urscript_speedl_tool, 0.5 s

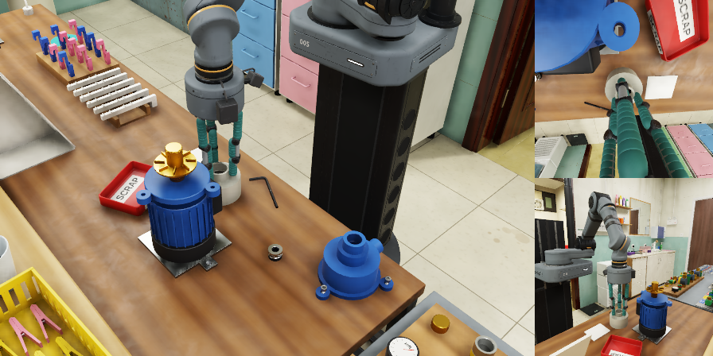R -85 669 832, -1 100 0, -99 0 12, 37. Base. Camera 732, 1 64 77, 100 -1 0

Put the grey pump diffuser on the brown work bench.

speedl(in_tool([0.000, 0.000, 0.001, 0.00, 0.00, 0.00]), a=5)
rq_move(148)
set_base([0.000, 0.000, 0.000])
